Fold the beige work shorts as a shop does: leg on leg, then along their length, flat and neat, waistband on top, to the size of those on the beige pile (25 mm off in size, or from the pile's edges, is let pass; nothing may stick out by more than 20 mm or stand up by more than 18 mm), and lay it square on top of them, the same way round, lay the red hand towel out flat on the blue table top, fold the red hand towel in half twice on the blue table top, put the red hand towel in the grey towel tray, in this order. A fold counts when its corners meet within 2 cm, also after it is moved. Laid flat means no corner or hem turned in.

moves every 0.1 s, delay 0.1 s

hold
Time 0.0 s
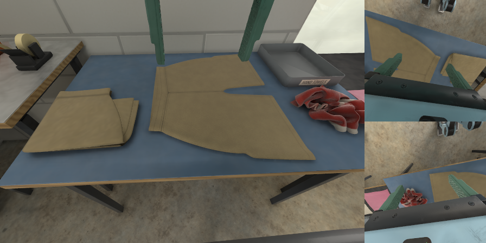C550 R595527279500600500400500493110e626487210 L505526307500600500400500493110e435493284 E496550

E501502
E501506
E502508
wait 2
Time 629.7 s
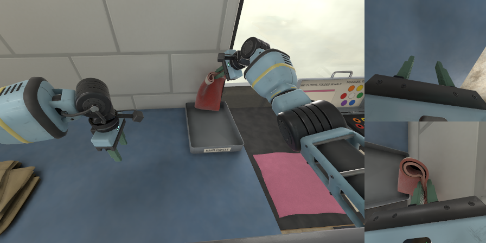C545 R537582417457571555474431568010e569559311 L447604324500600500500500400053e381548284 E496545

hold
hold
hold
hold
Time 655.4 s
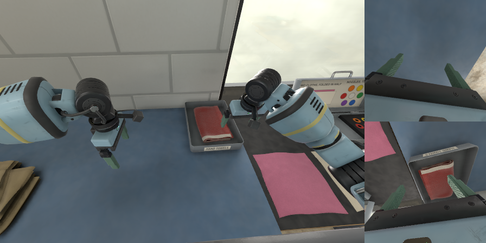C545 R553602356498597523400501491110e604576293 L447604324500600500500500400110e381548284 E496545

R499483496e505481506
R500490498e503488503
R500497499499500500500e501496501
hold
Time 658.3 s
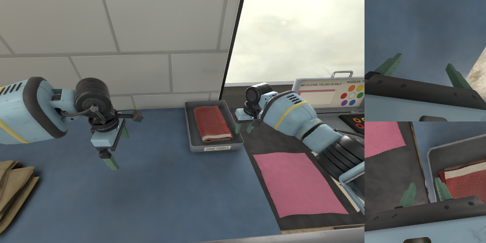C545 R570632371500600500400500491048e596575298 L447603324500600500500500400110e381548284 E496545

R500513501
R500510500
R500506500
hold
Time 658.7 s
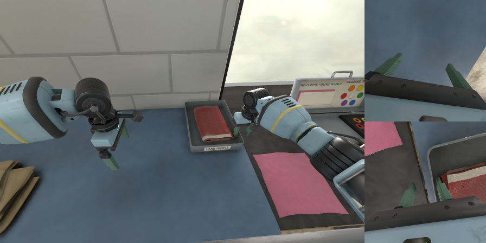C545 R570638371500600500400500492048e594577298 L447603324500600500500500400110e381548284 E496545

hold
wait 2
R500502500
R500504500
R500505500
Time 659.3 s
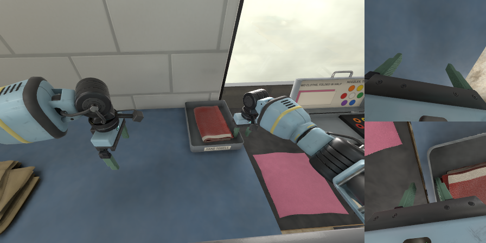C545 R570638371500600500400500492048e594578298 L447603324500600500500500400110e381548284 E496545

R500504500
R500503500
R499502500
R498501499
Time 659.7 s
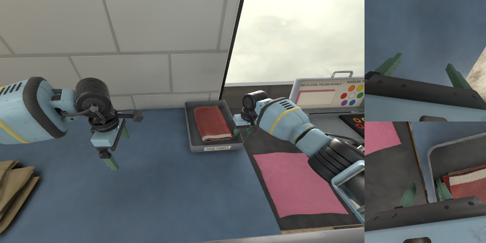C545 R570640371500600500400500491048e593578298 L447603324500600500500500400110e381548284 E496545

R498500499
R498499498
R497499498
R496500498
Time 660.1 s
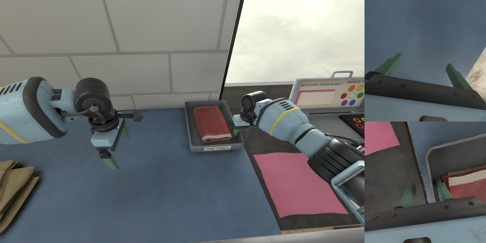C545 R570640371500600500400500492048e593579298 L447603324500600500500500400110e381548284 E496545

R496500498
R496500498
R496500498
R496500498
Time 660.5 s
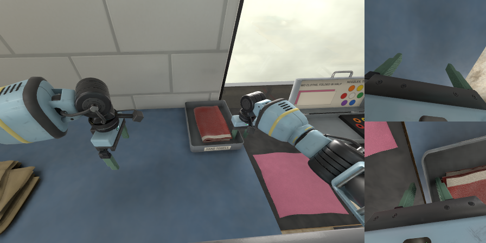C545 R568640370500600500400500492048e593579298 L447603324500600500500500400110e381548284 E496545

R497500498
R497500498
hold
hold
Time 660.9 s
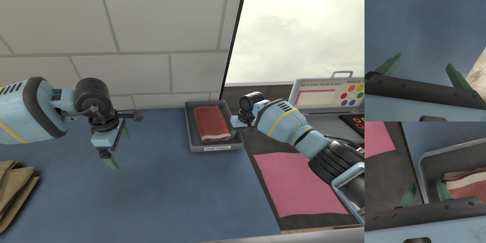C545 R566640369500600500400500492048e593580297 L447603324500600500500500400110e381548284 E496545

hold
R501500500
R502500500
R504499500
R504499500
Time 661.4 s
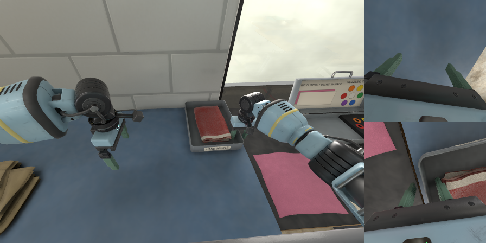C545 R567640369500600500400500492048e594579297 L447603324500600500500500400110e381548284 E496545

R504498500
R504497500500499501500
R503493500e505494500
R503490500500500500500
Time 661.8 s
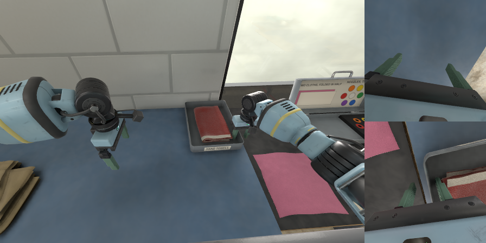C545 R569639369500600500400499491048e595578297 L447603324500600500500500400110e381548284 E496545

R502486500
R501485498500500500505
R501484499
R502485499500500500503
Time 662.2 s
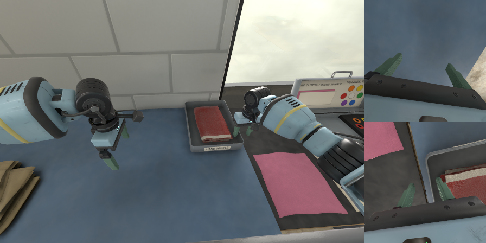C545 R569633369500600500400500491053e598576297 L447604324500600500500500400110e381548284 E496545

R501486499
R500488499
R500493500
hold
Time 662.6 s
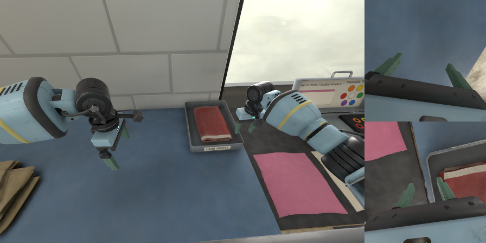C545 R570628368500600500400500491056e599575297 L447604324500600500500500400110e381548284 E496545

hold
hold
R495500498500500500494
R491499497500501500486
R488499495
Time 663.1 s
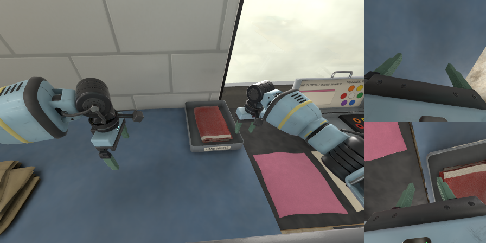C545 R568628368500600500400500491048e599575297 L447604324500600500500500400110e381548284 E496545

R486499495500500500489
R485500494
R483500493500500500493
R482502491
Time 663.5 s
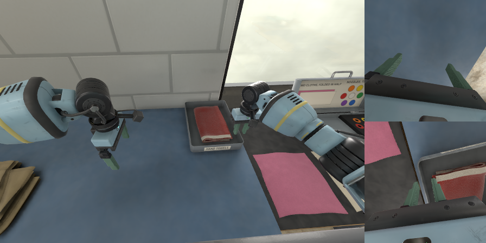C545 R563627366500600500400500491031e598576297 L447604324500600500500500400110e381548284 E496545

R481504490500500500492
R482507490
R484509491
R489511494
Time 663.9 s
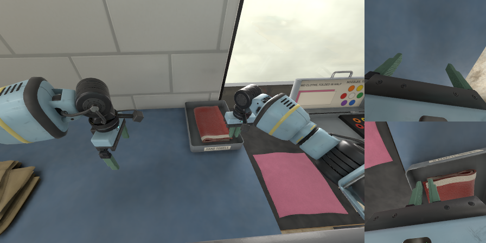C545 R556629362500600500400500491016e596578297 L447604324500600500500500400110e381548284 E496545

R494513496
R497514498e499503499
R499515499500500500497
R500514500
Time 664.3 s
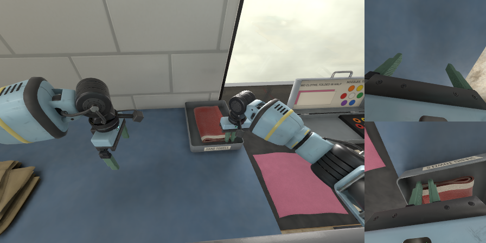C545 R552634360500600500400500491016e595581296 L447604324500600500500500400110e381548284 E496545

R499512500
R500507500
R500503500
hold
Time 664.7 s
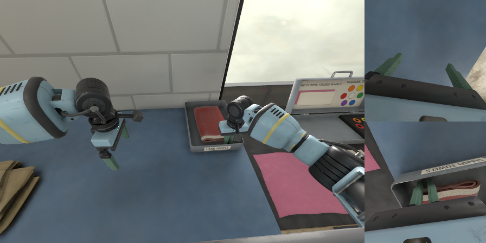C545 R552639360500600500400500491013e594582296 L447604324500600500500500400110e381548284 E496545

hold
R500501500
R500503501
R500503501
R500502502
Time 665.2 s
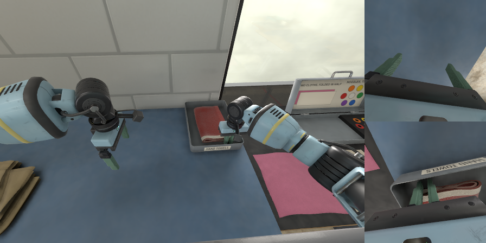C545 R552640360500600500400500492013e594583296 L447604324500600500500500400110e381548284 E496545

R500502503
R500501504
R500500504
R501500505
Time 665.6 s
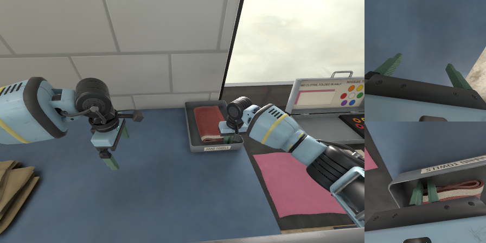C545 R552641362500600500400500491013e593582296 L447604324500600500500500400110e381548284 E496545

R502500505
R502500505
R501500505
R501500506
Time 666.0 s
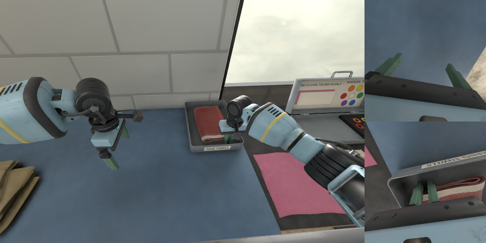C545 R553641364500600500400500491013e591582297 L447604324500600500500500400110e381548284 E496545

R501500505
R501499503
hold
hold
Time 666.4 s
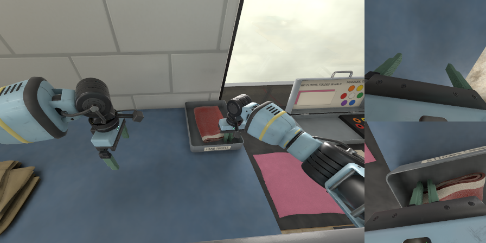C545 R553641365500600500400500491013e590581298 L447604324500600500500500400110e381548284 E496545

hold
R500501498
R501501496
R501500494
R501499494
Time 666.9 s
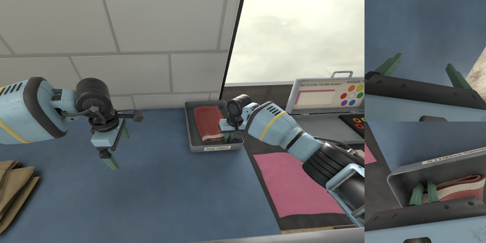C545 R554641364500600500400500492013e592582297 L447604324500600500500500400110e381548284 E496545

R501499494
R502499495
R502499495
R501497496
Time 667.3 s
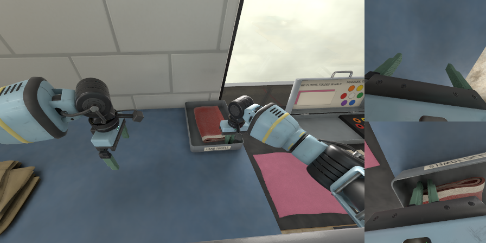C545 R554640362500600500400500492013e594582296 L447604324500600500500500400110e381548284 E496545

R501492497
R502487498500500500505
R503484499
R505483501500500500509
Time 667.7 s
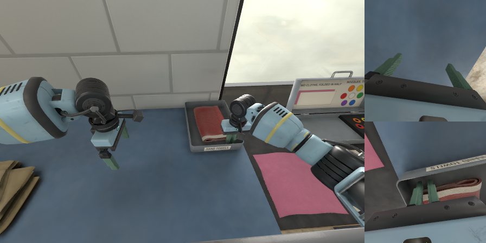C545 R555637361500600500400500491017e596582295 L447604324500600500500500400110e381548284 E496545

R509481503
R514481505500500500513
R515484506
R515490506499500500518
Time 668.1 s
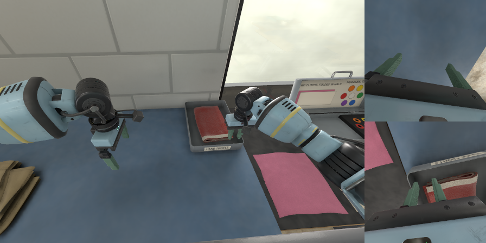C545 R559628362500600500400500491039e599578296 L447604324500600500500500400110e381548284 E496545

R514494506
R514496507500500500518
R513497507
R512498507500500500510
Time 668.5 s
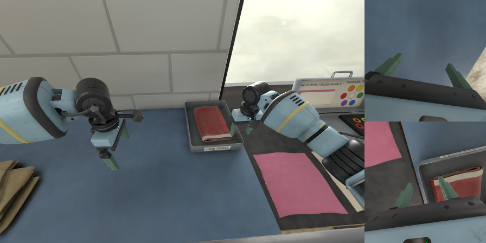C545 R564626364500600500400500491070e600576296 L447604324500600500500500400110e381548284 E496545

R509499506
R507500505
R505500503
hold
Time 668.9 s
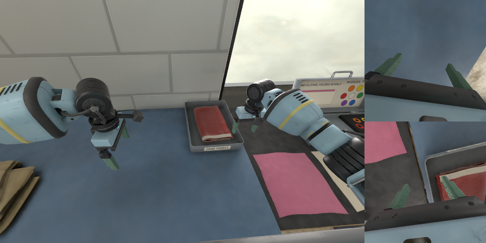C545 R569625367500600500400500491080e600575297 L447604324500600500500500400110e381548284 E496545

hold
hold
R497500500500499500497
R494500500500497500500
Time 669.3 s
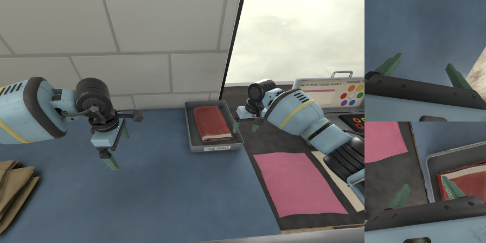C545 R569625367500600500400500491077e600575297 L447604324500600500500500400110e381548284 E496545

R491500499500495500495e498497502
R490500499500495500489
R490500499500494500500
R489502499500494500494
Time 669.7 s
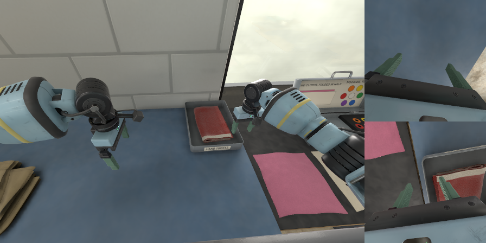C545 R565626367500600500401500484066e599574297 L447604324500600500500500400110e381548284 E496545

R488502499501493500500
R487502499501493500494
R487504498500493500500
R487505498500493500495
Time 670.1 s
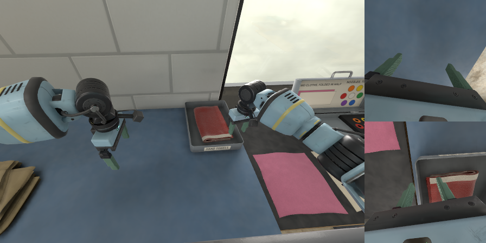C545 R560626366500600501403500474054e597575298 L447604324500600500500500400110e381548284 E496545

R489508498500493500500
R490510499500494500500
R494512499500496500500
R498513500500498500500
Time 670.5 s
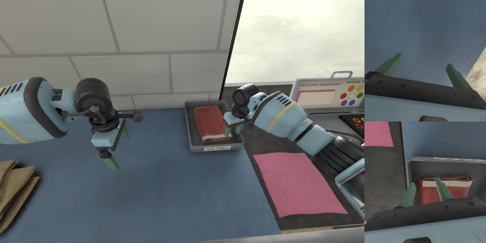C545 R556630366500600501406500465049e594576299 L447604324500600500500500400110e381548284 E496545

R500513500
R500511500
R500507500
hold
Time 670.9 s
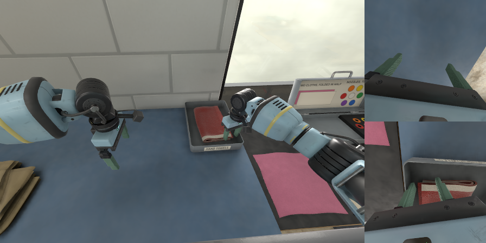C545 R556635366500600500407500464049e593579298 L447604324500600500500500400110e381548284 E496545

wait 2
R500501500
R500503500
R500506500
R500506500
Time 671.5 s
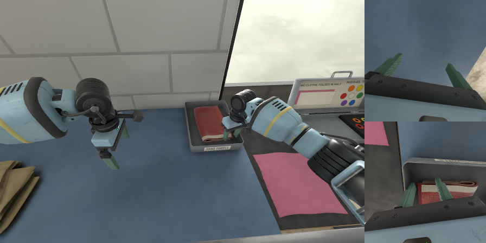C545 R556636366500600501407500464049e593579298 L447604324500600500500500400110e381548284 E496545

R500506499
R500505499500500500497
R500506500
R500505501
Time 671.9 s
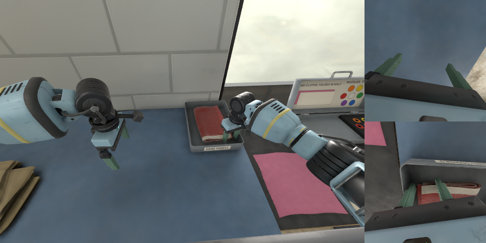C545 R555638366500600501407500464046e593580298 L447604324500600500500500400110e381548284 E496545

R500500500
R501501499
R501502500
R500502500500500500503
